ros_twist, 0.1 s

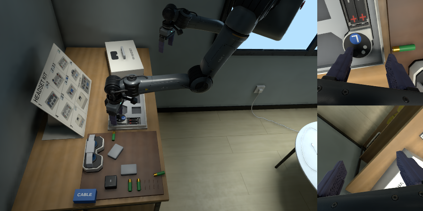R 463 10 200, 0 0 -100, 0 100 0, 94. L 407 527 71, 0 0 -100, -32 95 0, 62. Base. Camera -76 994 882, 33 -60 -73, -83 -55 8

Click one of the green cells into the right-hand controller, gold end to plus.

right_twist: {linear: {x: 0.000, y: 0.000, z: 0.000}, angular: {x: 0.00, y: 0.00, z: 0.00}}
right_gripper: {position: 0.094}
left_twist: {linear: {x: -0.053, y: 0.104, z: 0.002}, angular: {x: 0.00, y: -0.01, z: -1.85}}
left_gripper: {position: 0.028}
cmd_vel: {linear: {x: 0.000, y: 0.000}, angular: {z: 0.00}}
